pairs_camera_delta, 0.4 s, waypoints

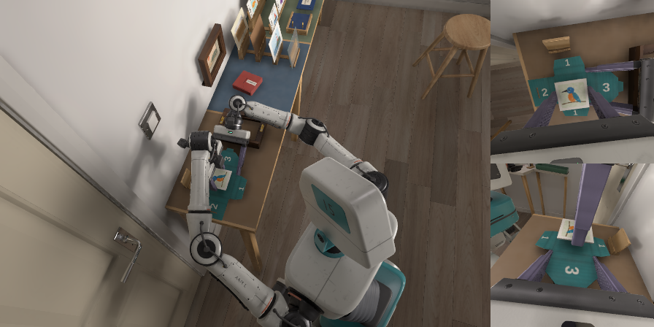R -75 30 1284, -18 97 17, -95 -21 22, 90. L -100 49 1216, 11 44 89, 28 -87 39, 76. Base. Camera 1151, -10 -47 -88

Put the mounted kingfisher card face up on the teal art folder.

R: position x=+0 y=+1 z=+1 rotation rx=+0.1 ry=+0.1 rz=+0.0 grip=-3 | L: position x=+1 y=+19 z=+27 rotation rx=+15.5 ry=+3.5 rz=-3.7 grip=-4 | base forward=+0 left=+0 turn_left=+0.0
